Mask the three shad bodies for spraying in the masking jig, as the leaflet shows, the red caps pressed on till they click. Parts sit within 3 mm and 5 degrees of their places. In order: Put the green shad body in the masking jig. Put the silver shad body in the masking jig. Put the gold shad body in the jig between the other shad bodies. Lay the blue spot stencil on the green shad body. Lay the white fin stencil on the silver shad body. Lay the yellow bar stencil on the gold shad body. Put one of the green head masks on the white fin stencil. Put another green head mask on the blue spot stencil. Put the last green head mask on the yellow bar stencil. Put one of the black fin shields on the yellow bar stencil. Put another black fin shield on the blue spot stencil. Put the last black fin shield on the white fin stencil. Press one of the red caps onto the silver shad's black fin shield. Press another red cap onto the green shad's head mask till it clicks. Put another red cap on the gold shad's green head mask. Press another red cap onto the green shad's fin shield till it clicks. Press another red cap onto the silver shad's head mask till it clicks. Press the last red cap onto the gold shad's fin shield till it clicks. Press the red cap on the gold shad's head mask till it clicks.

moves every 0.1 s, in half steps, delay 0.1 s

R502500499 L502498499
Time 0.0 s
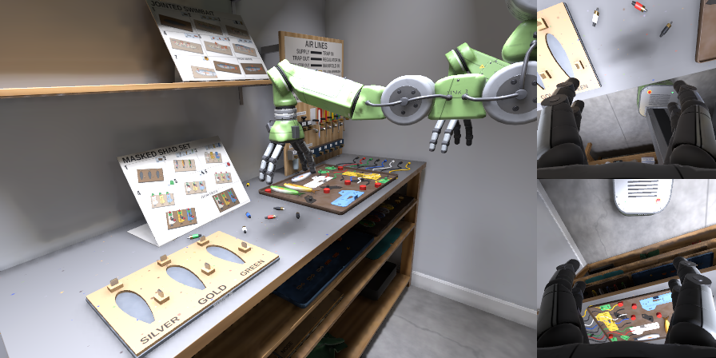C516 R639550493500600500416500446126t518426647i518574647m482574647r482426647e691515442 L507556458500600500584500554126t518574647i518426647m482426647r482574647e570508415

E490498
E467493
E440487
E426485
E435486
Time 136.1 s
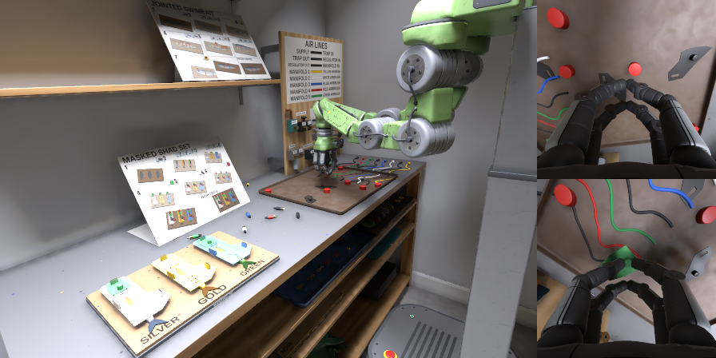C516 R557586610500600500505500400006t518492646i518514646m482506645r482495646e616536562 L550585559501600500419500441000t518505647i518493646m482494647r482506647e580537489

Lm500506497r500493497
R511496504 L497504508t500499499i500503499m500504498r500495498
R530490514 L491512526500496500500t500506500i500495500m500495499r500504499
R534490518 L485522544501494502500t500515500i500487500m500486500r500514499
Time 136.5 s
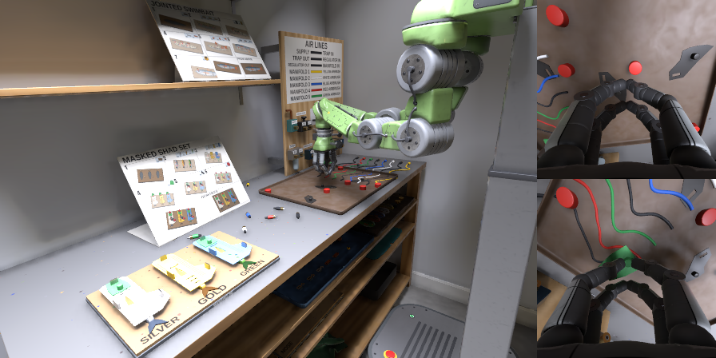C516 R558586610500600499505499400006t518492646i518514646m482506645r482495646e616536562 L549586560501600499420500441000t518506647i518493646m482494647r482506647e580537490

R520494511 L483532557501492502500t500517500i500485500m500483500r500517499
L483540551501492502500t500512500r500514500
L489544533
L496536514
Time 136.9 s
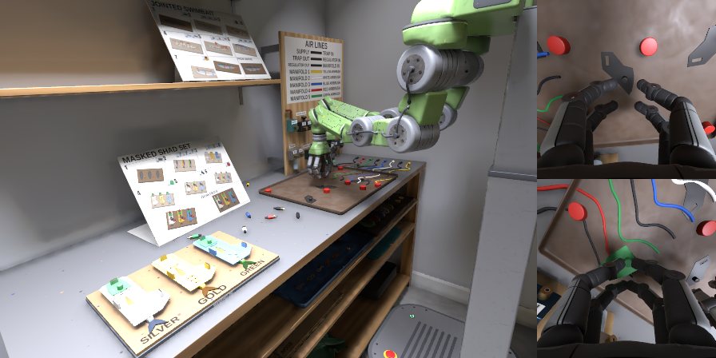C516 R562585613500600499505499400006t518492646i518514646m482506645r482495646e619536563 L546593571501600499423500436028t518522647i518479646m482478647r482522646e576536499

L500518500m500500499r500500501
Lm500501500r500499500
R502498496 Lr500499500
hold
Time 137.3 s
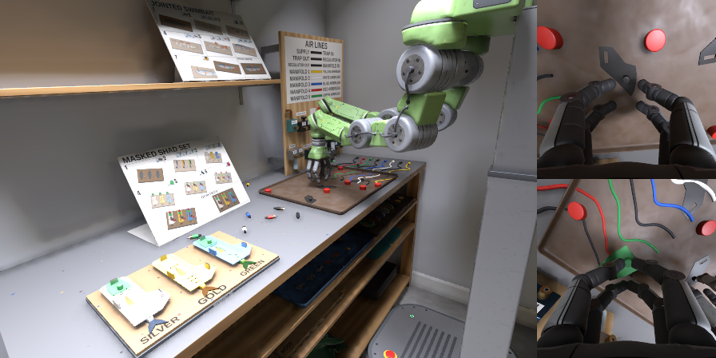C516 R562585613500600499505499400006t518492646i518514646m482506645r482495646e619536563 L546597572500600500423500436029t518523647i518477646m482477646r482523647e576538501

hold
hold
R502498499503500500500 L502500499
R502498499
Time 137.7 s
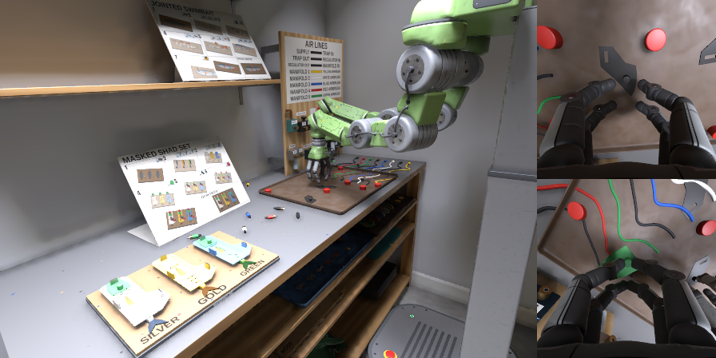C516 R562585613500600499505499400006t518492646i518514646m482506645r482495646e619536563 L546597572500600500423500436029t518523647i518477646m482478647r482522647e576538501

L502498499
L502498499
hold
L500502497t500497500i500502500m500503500r500497500
L500512497500498500500t500495500i500505500m500505500r500495500
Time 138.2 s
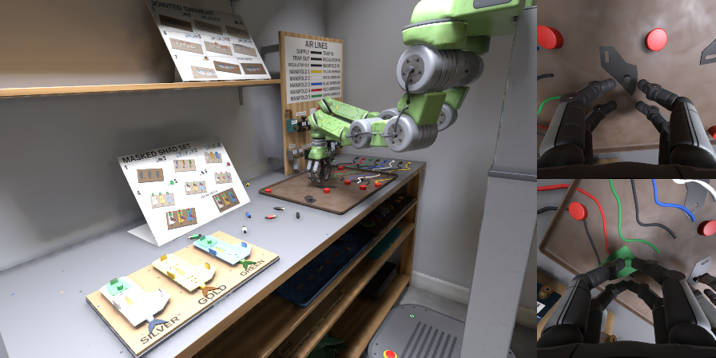C516 R562585613500600500505500400006t518492646i518514646m482506645r482495646e619537563 L546597572500600500423500436029t518523647i518477646m482478647r482522647e576538501

L500522494500496500500t500495500m500505500r500495500
L500526494t500495500i500505500m500505500r500494500
L500520497t500495500i500505500m500505500r500494500
L500512497t500495500i500505500m500505500r500495500
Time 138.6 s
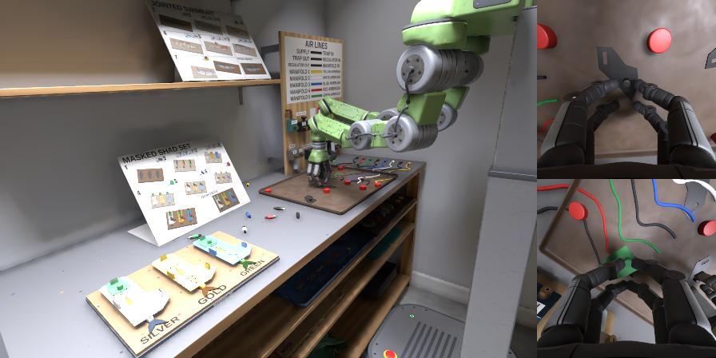C516 R562585613500600500505500400006t518492646i518514646m482506645r482495646e619537563 L546601572500600500424500435019t518517647i518482646m482483647r482517647e576540501

Lt500495500i500505500m500506500r500494500
Lt500495500i500505500m500506500r500494500
Lt500495500i500505500m500506500r500499500
Lt500500499i500499500m500506500
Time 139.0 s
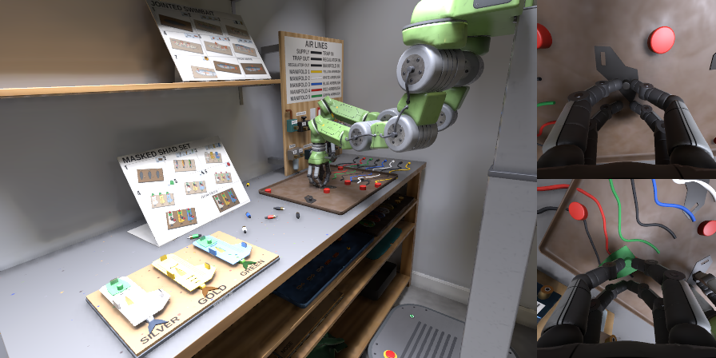C516 R562585613500600500505500400006t518492646i518514646m482506645r482495646e619537563 L546602572500600500424500435009t518511647i518486647m482489647r482512647e576540501

Lt500499500i500502500m500503500r500497499
Lt500494498i500508497m500506497r500490497
Lt500489496i500514495m500511494r500484494
Lt500487494i500519492m500514492r500481491
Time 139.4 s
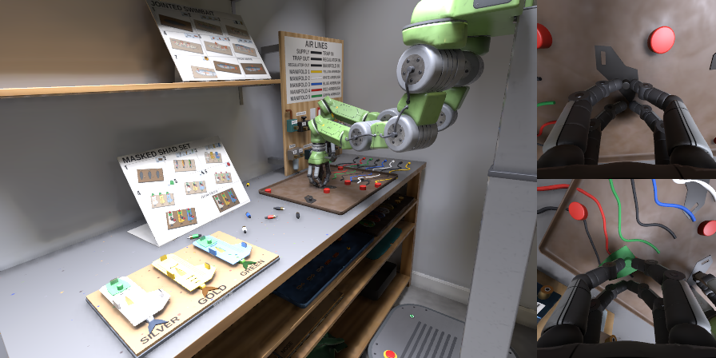C516 R562585613500600500505500400006t518492646i518514646m482506645r482495646e619537563 L546602572500600500424500435008t518511647i518486647m482494647r482511647e576540501

Li500519491r500484492
Li500519492r500484492
Li500518492m500512494
L500498497
L502486499
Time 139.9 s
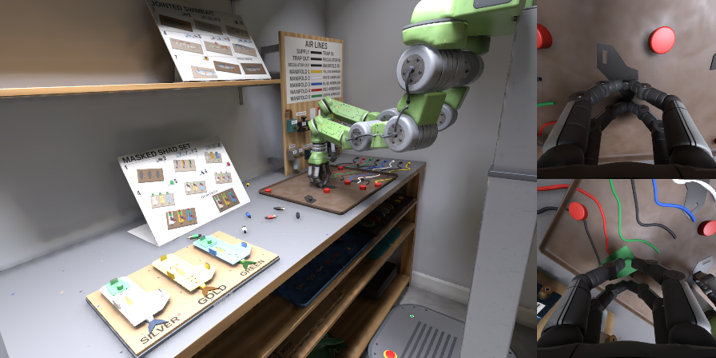C516 R562585613500600500505500400006t518492646i518514646m482506645r482495646e619537563 L546602572500600500424500435006t518509646i518487646m482496645r482507646e576540501

R498498494 L502470496t500490496i500516494m500510496r500487494
R479498476500502500500 L500448484500504500500t500494497i500511496m500505498r500492496
R457498453500506500500 L497434466500510500500t500495498i500509497m500503499r500493497
R436496431500508500500 L489438435500520500500t500493497i500511496m500505497r500491496
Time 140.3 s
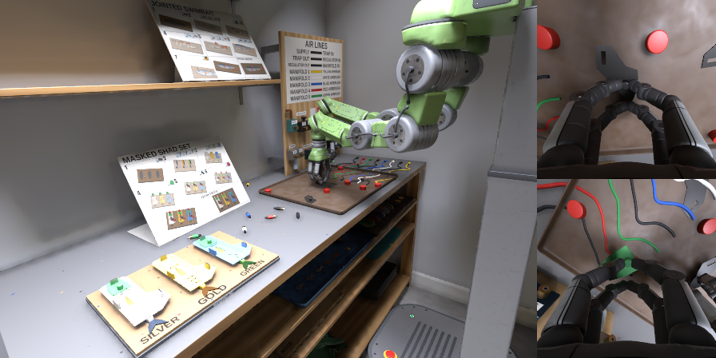C516 R560585611500600500505500400006t518492646i518514646m482506645r482495646e618537562 L546597571500600500423500436006t518509647i518487647m482496645r482507646e576538500

R426496424500508500500 L483452407500528500500t500491496i500513495m500507496r500490495
R431498430501506502500 L484468402499530498500t500490496i500514494m500509496r500488495
R446498444501506502500 L488476418499526498500t500489495i500516493m500511495r500487494
R471498467 L494488453497516500500t500488495i500518492m500512494r500485493
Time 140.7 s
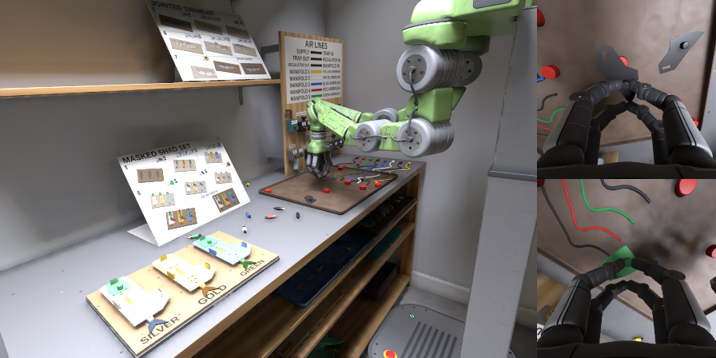C516 R546585598501600500499500400006t518492646i518514646m482506645r482495646e610536557 L543586555500600501414500450006t518510647i518487647m482495645r482507646e578539487

Lm500513494
R503500500498500501500 L502500499t500490495i500516493m500511495r500487494
Lt500493497i500511496m500506498r500492497
R502498499 Lt500494498i500509497m500504499r500494498
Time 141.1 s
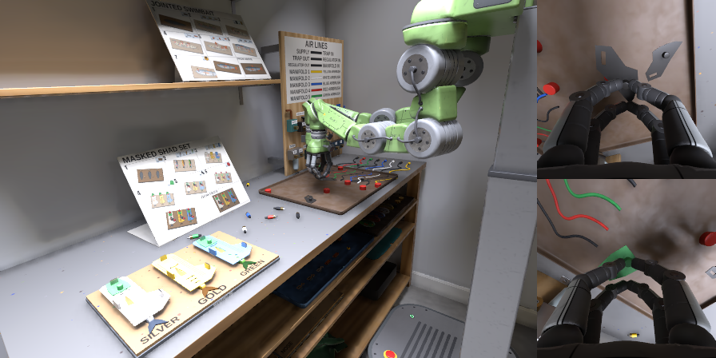C516 R542585593501600500498500400006t518492646i518514646m482506645r482495646e608536556 L542585549500600500410500456006t518509647i518487647m482496645r482507646e579539483

Lr500494497 B500503501
Lm500505498 B500510504
B500518507
B501525510
